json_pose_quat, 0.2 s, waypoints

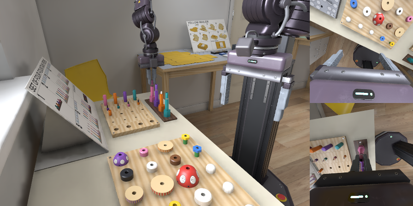R 246 -377 827, 0 0 -100, -91 41 0, 11. L 420 143 928, 0 0 -100, 0 -100 0, 110. Camera 856 304 1133, -61 -67 -42, -73 69 -3
{"right": {"position": [0.246, -0.377, 0.827], "rotation": [0.000, -0.541, 0.841, 0.001], "gripper": 0.011}, "left": {"position": [0.420, 0.143, 0.928], "rotation": [0.001, -1.000, 0.000, 0.001], "gripper": 0.110}}

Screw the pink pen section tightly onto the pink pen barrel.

{"right": {"rotation": [0.000, -0.487, 0.873, 0.002], "gripper": 0.000}, "left": {"position": [0.419, 0.143, 0.928], "rotation": [0.001, -1.000, -0.001, 0.001]}}
